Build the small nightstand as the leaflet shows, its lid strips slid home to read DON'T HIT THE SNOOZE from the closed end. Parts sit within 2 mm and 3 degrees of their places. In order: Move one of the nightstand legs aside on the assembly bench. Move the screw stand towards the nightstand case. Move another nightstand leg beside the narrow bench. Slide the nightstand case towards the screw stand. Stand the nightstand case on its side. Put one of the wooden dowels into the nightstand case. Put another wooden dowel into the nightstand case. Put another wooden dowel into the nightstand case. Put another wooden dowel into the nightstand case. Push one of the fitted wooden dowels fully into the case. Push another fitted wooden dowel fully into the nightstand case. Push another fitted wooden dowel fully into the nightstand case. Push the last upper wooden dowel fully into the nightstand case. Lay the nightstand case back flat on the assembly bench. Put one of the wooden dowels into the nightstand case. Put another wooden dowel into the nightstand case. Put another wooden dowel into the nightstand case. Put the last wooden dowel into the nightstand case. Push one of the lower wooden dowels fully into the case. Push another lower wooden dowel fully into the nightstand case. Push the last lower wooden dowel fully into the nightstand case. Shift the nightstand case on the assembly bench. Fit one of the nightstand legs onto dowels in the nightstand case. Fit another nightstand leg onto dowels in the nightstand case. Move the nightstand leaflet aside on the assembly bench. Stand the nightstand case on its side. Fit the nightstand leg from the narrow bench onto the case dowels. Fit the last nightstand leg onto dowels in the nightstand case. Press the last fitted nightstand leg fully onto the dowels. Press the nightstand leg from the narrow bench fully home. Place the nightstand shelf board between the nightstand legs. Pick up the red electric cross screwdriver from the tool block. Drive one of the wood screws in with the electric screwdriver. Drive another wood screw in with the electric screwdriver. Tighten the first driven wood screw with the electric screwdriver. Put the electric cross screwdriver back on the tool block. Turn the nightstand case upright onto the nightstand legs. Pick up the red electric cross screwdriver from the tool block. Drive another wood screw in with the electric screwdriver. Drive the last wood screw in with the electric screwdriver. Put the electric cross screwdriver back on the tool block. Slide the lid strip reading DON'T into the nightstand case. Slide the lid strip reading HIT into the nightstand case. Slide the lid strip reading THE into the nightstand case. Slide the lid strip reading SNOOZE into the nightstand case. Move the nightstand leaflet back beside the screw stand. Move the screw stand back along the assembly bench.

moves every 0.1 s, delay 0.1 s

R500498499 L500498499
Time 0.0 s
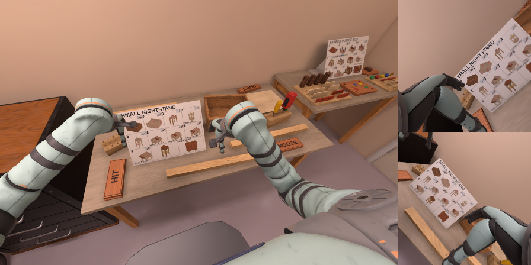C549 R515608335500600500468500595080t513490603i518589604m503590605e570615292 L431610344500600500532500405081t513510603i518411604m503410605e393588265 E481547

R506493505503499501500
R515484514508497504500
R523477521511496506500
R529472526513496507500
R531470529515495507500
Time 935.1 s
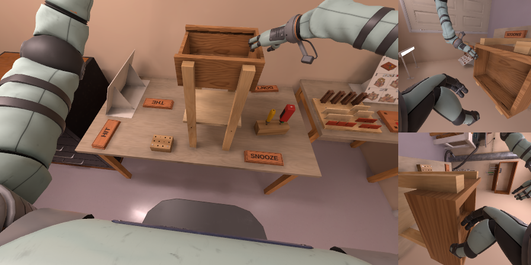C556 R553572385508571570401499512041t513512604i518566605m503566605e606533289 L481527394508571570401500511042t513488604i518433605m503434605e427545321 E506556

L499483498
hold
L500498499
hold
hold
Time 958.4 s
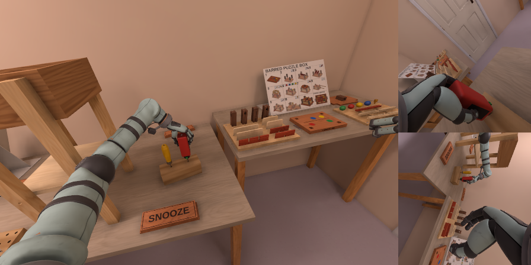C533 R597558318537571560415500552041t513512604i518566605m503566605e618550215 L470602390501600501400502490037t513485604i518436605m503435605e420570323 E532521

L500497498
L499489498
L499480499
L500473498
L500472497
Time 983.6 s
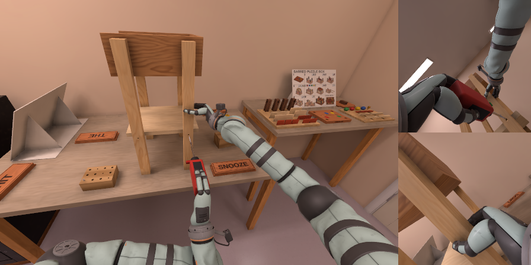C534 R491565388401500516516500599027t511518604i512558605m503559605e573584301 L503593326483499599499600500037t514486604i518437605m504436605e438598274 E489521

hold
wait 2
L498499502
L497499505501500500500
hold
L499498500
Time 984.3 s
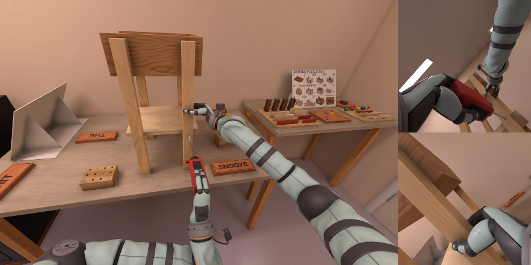C534 R491565388401500516516500599027t512518604i513557605m503558605e574584301 L502594328483499599499600501037t514486604i518437605m504436605e438597274 E489521

hold
Rt504537484
hold
hold
hold
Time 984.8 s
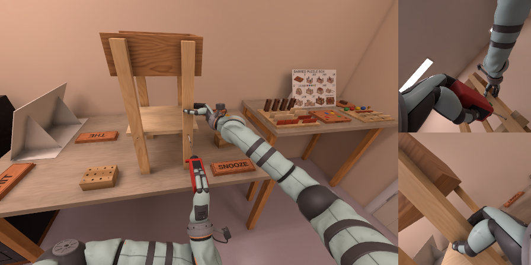C534 R491565388401500516516500599027t511518604i513557605m503558605e574584301 L502594328483499599499600501037t514486604i518437605m504436605e438597274 E489521

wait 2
L499497501
L498497502
L498498503
Rt503537484i504473488m501487494 L499498503
hold
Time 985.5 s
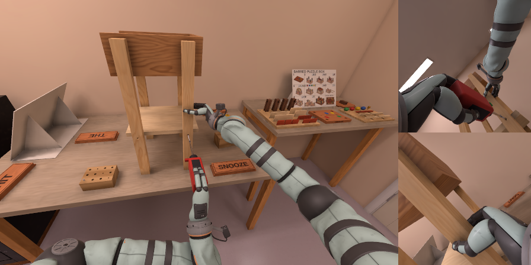C534 R491565388401500516516500599027t511518604i513557605m503558605e574584301 L501593329483499599499600501037t514486604i518437605m504436605e438597274 E489521

hold
Ri502474489 L500498499
hold
hold
L499498502
L498498506
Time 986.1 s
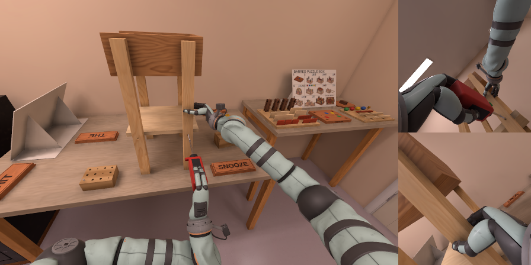C534 R491565388401500516516500599027t511518604i515557605m503558605e574584301 L501594330483499599499600501037t514486604i518437605m504436605e438597275 E489521

L497498509
L497499510
L497499511
L497498510500500500500
L498498505
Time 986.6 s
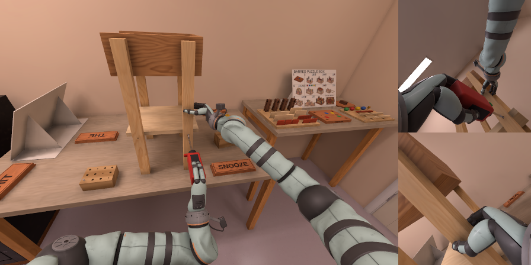C534 R491565388401500516516500599027t511518604i515557605m503558605e574584301 L500594337483499599499600501037t514486604i518437605m504436605e438595276 E489521

L499498501
hold
hold
Lt501469491i499518495m499510497
Rt502537484 Lt503458483i499526491m500514495
Lt504458482m500515495
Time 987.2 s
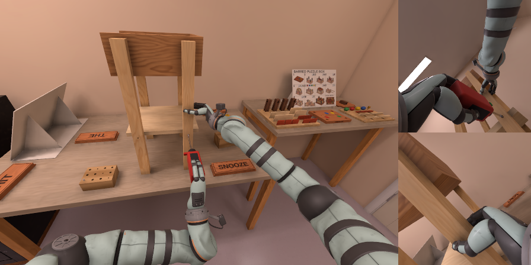C534 R491565388401500516516500599027t511518604i515557605m503558605e574584301 L500594337483499599499600501036t513486604i518437605m503436605e438595276 E489521

Lt505456481i498527491m500516495
hold
Lm501516495
Lt505456480i501528490m502515495
L499498501
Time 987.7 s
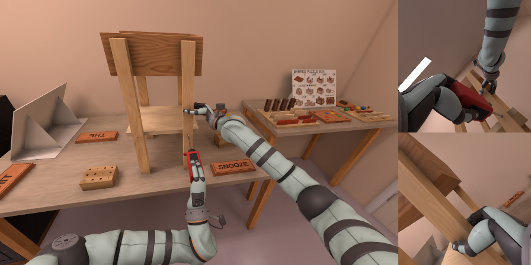C534 R491565388401500516516500599027t511518604i515557605m503558605e574584301 L500594337483499599499600501035t513485605i515438605m502437605e438595276 E489521

L499498504
L499497506
L498497507
L497498507
Rt501535485i502472488 L497498507
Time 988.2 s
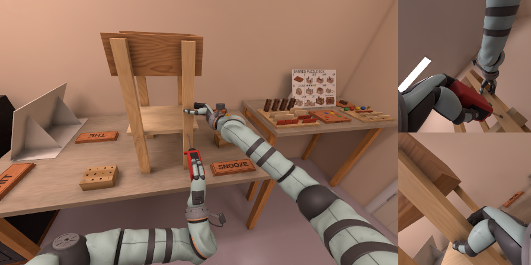C534 R491565388401500517517500599027t511519604i515559605m503559605e573584301 L500594339483499599499600501035t513485605i518438605m503437605e438595276 E489521

L497498507500500500500
hold
Ri500473489m500485494 L496498507
L496498508
hold
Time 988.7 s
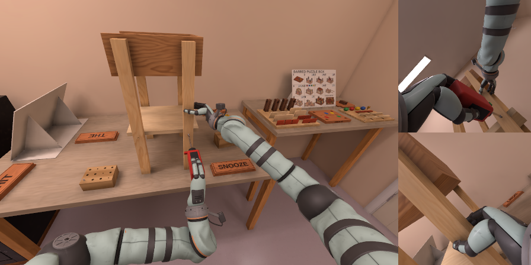C534 R491566388401500517517501599027t511519604i517559605m502559605e573584301 L500594340484500599500600500035t515485605i517437605m503438605e438594276 E489521

hold
L496499508
hold
hold
L496498508
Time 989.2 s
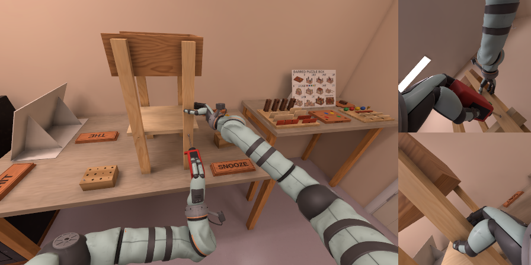C534 R491566388401500517517501599027t511519604i517559605m501559605e573584301 L500594340484500599500600500035t516485605i517437605m503438604e438594277 E489521

hold
hold
L496498508
L496498508
hold
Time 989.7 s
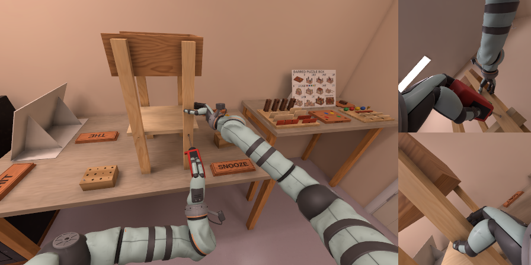C534 R491566388401500517517501599027t511519604i517559605m501559605e573584301 L500594341484500599500600500034t519485605i517437605m503439604e438594277 E489521

hold
Lt499457481
hold
hold
hold
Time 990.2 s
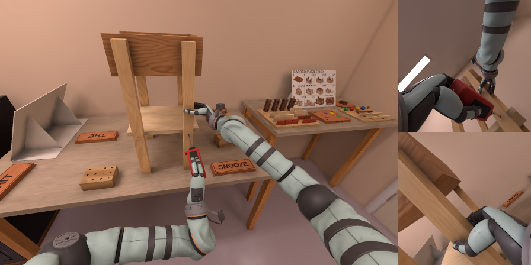C534 R491566388401500517517501599027t511519604i517559605m501559605e573584301 L500594341484500599500600500034t522485604i517437605m503440604e438594277 E489521

hold
hold
hold
hold
hold
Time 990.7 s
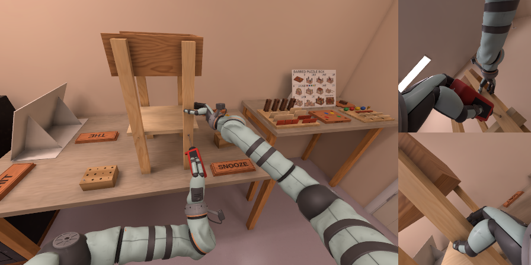C534 R491566388401500517517501599027t511519604i517559605m501559605e573584301 L499594341484500599500600500033t524485604i516437605m503441604e439594277 E489521

hold
hold
hold
hold
hold
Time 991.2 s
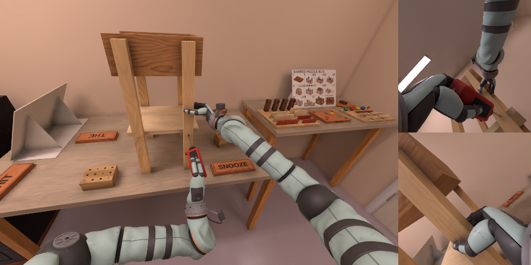C534 R491565388401500517517501599027t511519604i517558605m501559605e573584301 L499594341484500599500600500033t524485604i516437605m503441604e439594277 E489521

hold
hold
hold
hold
hold
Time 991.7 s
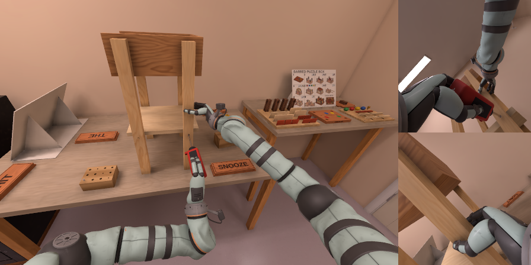C534 R491565388401500517517501599027t511519604i517558605m501559605e573584301 L499594341484500599500600500033t525485604i516437605m503441604e439594277 E489521

hold
hold
hold
hold
hold
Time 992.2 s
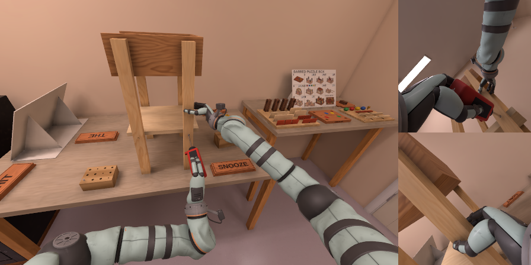C534 R491565388401500517517501599027t511519604i517558605m501559605e573584301 L499594341484500599500600500033t525485604i516437605m503441604e439594276 E489521

hold
hold
hold
hold
hold
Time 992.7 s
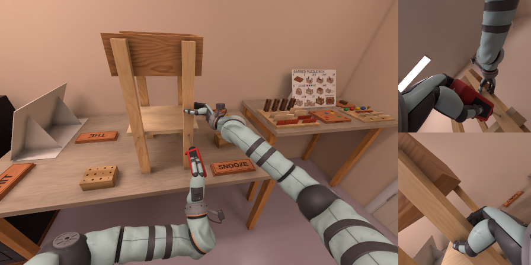C534 R491565388401500517517501599027t511519604i517559605m501559605e573584301 L499594341484500599500600500033t525485604i516437605m503441604e439594276 E489521

hold
hold
hold
hold
hold
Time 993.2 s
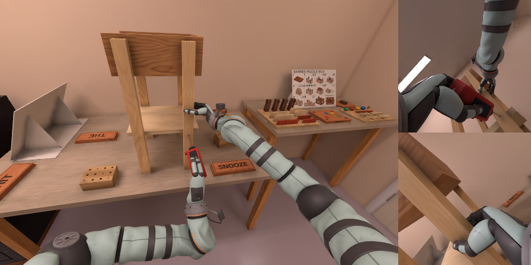C534 R491565388401500517517501599027t511519604i517559605m501559605e573584301 L499594341484500599500600500033t525485604i516437605m503441604e439594276 E489521

L497498506
L497498507
L496498508
hold
hold
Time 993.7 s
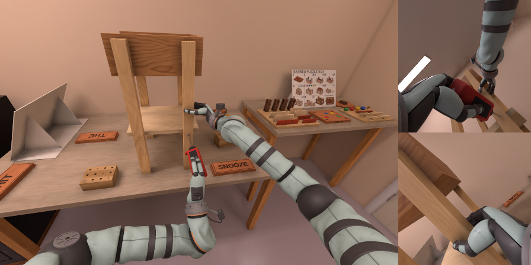C534 R491566388401500517517501599027t511519604i517559605m501559605e573584301 L499594342484499599500600501032t526485604i516438605m503442603e439594277 E489521

L496499508
hold
L496498508
hold
hold
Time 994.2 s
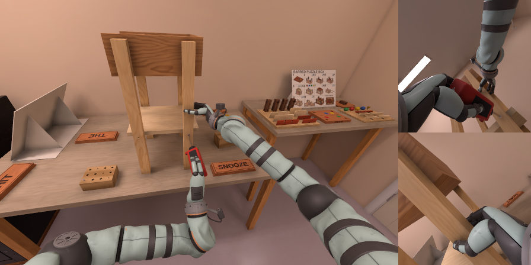C534 R491566389401500517517501599027t511519604i517559605m501559605e573584301 L499594342484499599500600501032t527484604i516438605m503442603e439594277 E489521

L496499508
hold
L496499508
hold
hold
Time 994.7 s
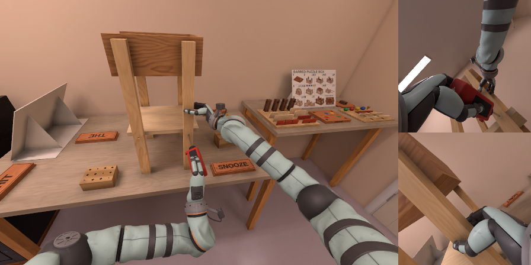C534 R491566389401500517517501599027t511519604i517559605m501559605e573584301 L499594342484499599500600501032t527484604i516438605m503442603e439594277 E489521

L496498508
hold
L496499508
hold
L496499509
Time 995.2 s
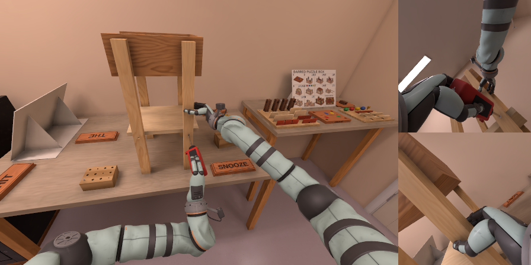C534 R491566389401500517517501599027t511519604i517559605m501559605e573584301 L499594343484499599501600501032t528484604i516438605m503442603e439594277 E489521

hold
hold
hold
hold
hold
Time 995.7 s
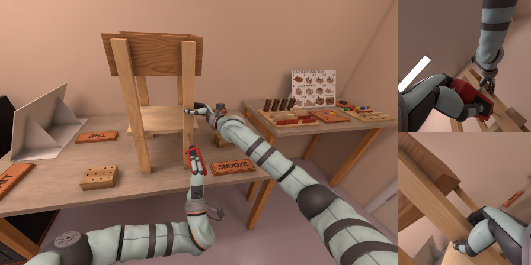C534 R491566389401500517517501599027t511519604i517559605m501560605e573584301 L499594343484499599501600501031t528484603i516438605m503442603e439594277 E489521

hold
hold
Rt500534486i500472488 L496498508
hold
hold
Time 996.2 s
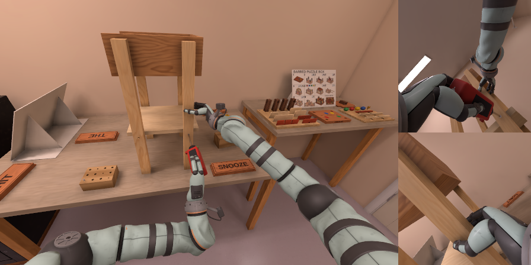C534 R491566389401500517517501599027t511520604i517559605m501560605e573584301 L499594343484499599501600501031t528484603i515438605m503443603e439594277 E489521

hold
hold
L496499507
L496498507
Rt506535484i499472489m503484494
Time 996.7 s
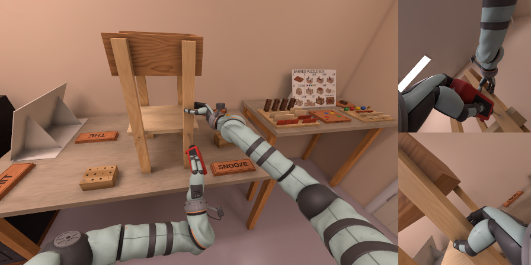C534 R491566389401500517517501599027t511521604i517560605m501561605e573583301 L499594343484499599501600501031t528484603i515438605m503443603e439594276 E489521

L497498506
L497498506
hold
Ri490473490 L496497506
hold
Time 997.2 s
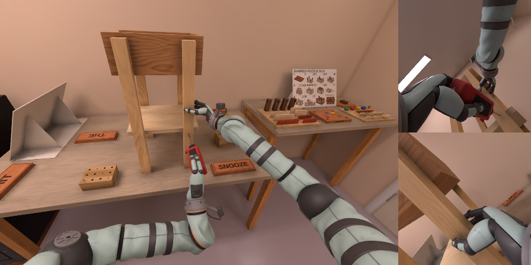C534 R491566388401500516516502599027t515521604i527560605m504561606e574583300 L499594343484499599501600501031t528484603i515438605m503443603e439593276 E489521

L497498506
L497498507
hold
L496498506
hold
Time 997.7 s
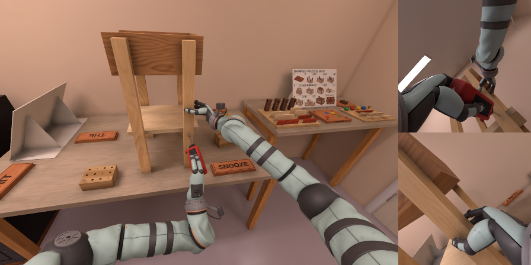C534 R491566388401500516516502599027t515522604i528561605m504562606e574583300 L499594343484499599501600501031t529484603i515438605m503443603e440593276 E489521

L496498506
hold
L496498507
hold
hold
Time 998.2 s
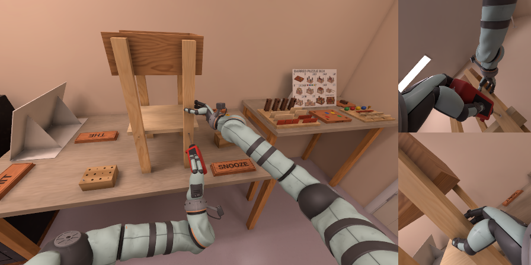C534 R491566388401500516516502599027t515522604i528561605m504562606e574583300 L499594344484499599501600501030t530483603i515438605m503443603e440593276 E489521

hold
hold
hold
hold
hold
Lt490459482
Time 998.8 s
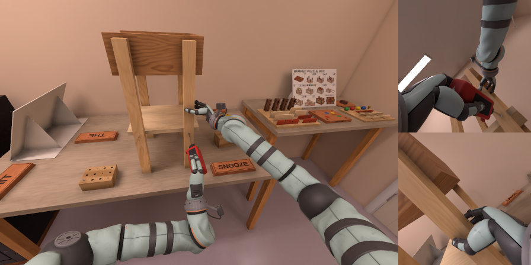C534 R491566388401500516516502599027t515522604i528561605m504562606e574583300 L499594344484499599501600501030t530483603i515438605m503443603e439594276 E489521

hold
hold
hold
hold
hold
hold
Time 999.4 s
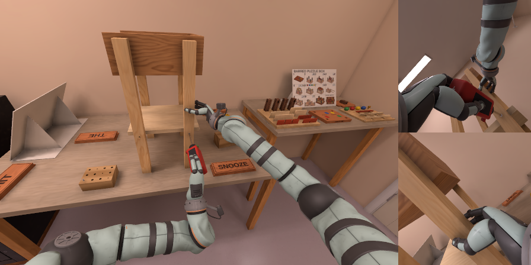C534 R491566388401500516516502599027t515522604i528561605m504562606e574583300 L499594344484499599501600501030t532483603i515438605m503443603e439594276 E489521

hold
hold
hold
hold
L496498507
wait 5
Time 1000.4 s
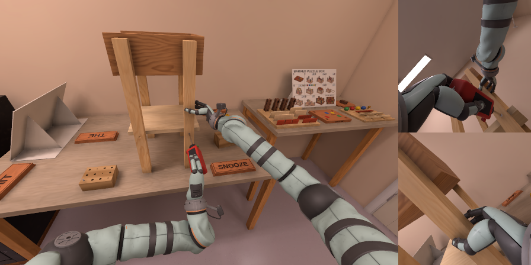C534 R491566389401500517517502599027t515522604i528561605m504562606e573583301 L499594344484499599501600501029t532483603i515438605m503443603e439594276 E489521

hold
hold
L496498507
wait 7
L498498497
L500498486
L503498479
L504497477
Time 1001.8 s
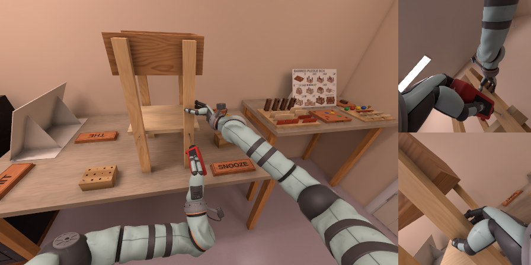C534 R491566388401500516516502599027t515520604i528559605m504560605e574584300 L499594340483500599500600500032t528484604i516437605m503442604e438595275 E489521

L502496484
Ri489476491m500486495
Lt495458481
hold
R498498499
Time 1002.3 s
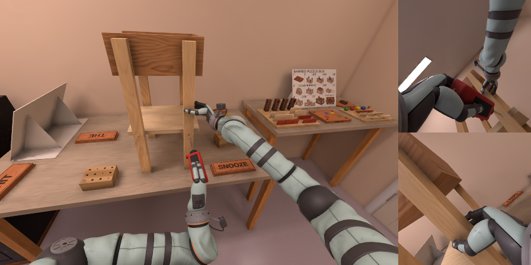C534 R491566388401500517517501599027t512520604i521559605m504560605e574584300 L500594336483500599499600500032t526484604i516437605m503441604e437597275 E489521

Lt497458481
hold
L499498499
hold
hold
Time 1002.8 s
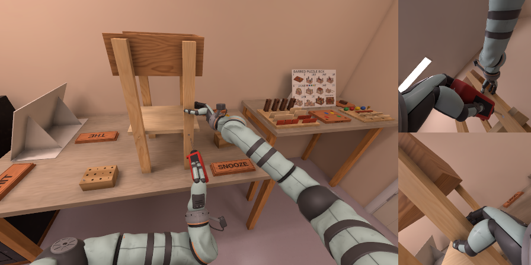C534 R491565388401500517517500599027t512520604i519559605m504560605e573584301 L500594336483500599499600500032t528484604i516437605m503442604e437597275 E489521

hold
Lt496464486i500524492m501508497
Lt496468489i500521494m500507498
Lt496472491i501519495m500505498
Lt496474493i502517496
Lt496476494i502515497m501504499
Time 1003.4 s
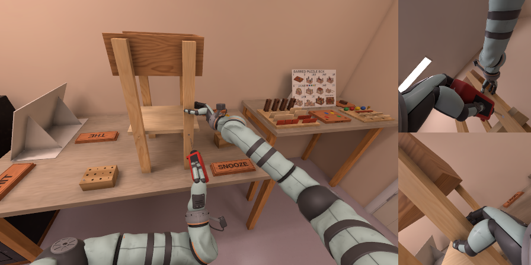C534 R491565388401500517517500599027t512520604i519559605m504560605e573584301 L500594336483500599499600500032t529484603i515437605m502442604e437597275 E489521

Lt496477495m501503499
Lt496478495i501514497 E503500
Li500514497 E519506
Rt505536483m500487496 E548515
E579525
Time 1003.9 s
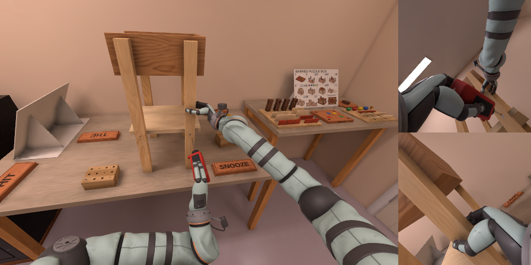C535 R494565388402500519519500598027t512520604i519559605m504560605e575584299 L502594336485500599499600500033t529485604i516437605m503442604e438596276 E490521

E599531
E601532
E581526
E549515
hold
